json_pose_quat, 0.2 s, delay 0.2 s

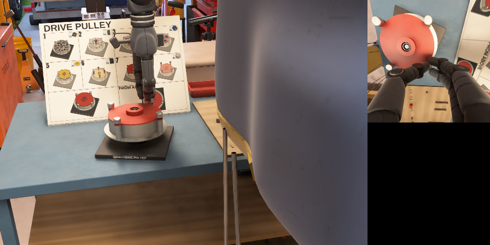R 649 182 121, 0 0 -100, 100 -9 0, 0, tips 0 -9 175, 15 8 177, -15 11 177. Camera -428 410 534, 87 -26 -42, -30 -95 -2
{"arm": {"position": [0.649, 0.182, 0.121], "rotation": [0.001, 0.737, 0.675, -0.002], "gripper": 0.000, "thumb": [0.000, -0.009, 0.175], "index": [0.015, 0.008, 0.177], "middle": [-0.015, 0.011, 0.177]}}

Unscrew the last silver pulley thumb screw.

{"arm": {"position": [0.652, 0.179, 0.121], "rotation": [0.001, 0.946, 0.325, -0.002], "gripper": 0.007, "thumb": [0.000, -0.016, 0.178], "index": [0.015, 0.012, 0.178], "middle": [-0.015, 0.013, 0.179]}}
